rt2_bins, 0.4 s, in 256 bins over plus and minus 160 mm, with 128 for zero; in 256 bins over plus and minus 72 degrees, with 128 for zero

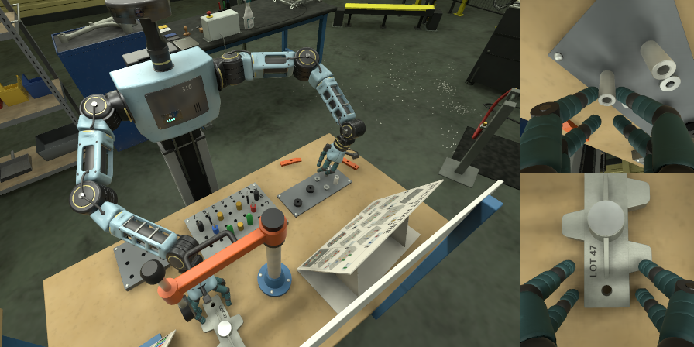R 647 -200 23, 42 0 -91, 0 -100 0, 67, tips 19 -42 131, 19 42 131, -19 41 131, -19 -42 131. L 432 424 51, -22 -26 -94, 77 -64 0, 15, tips 19 15 131, 19 -16 131, -19 -15 131, -19 15 131. Base. Camera 939 -170 862, -58 33 -74, 54 84 -5

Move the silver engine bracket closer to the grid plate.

0 128 128 128 128 128 128 100 128 128 128 128 128 128 128 128 128 128 128 128 128 128 128 128 128 128 255 128 122 124 128 139 122 128 139 122 128 117 122 128 128 128
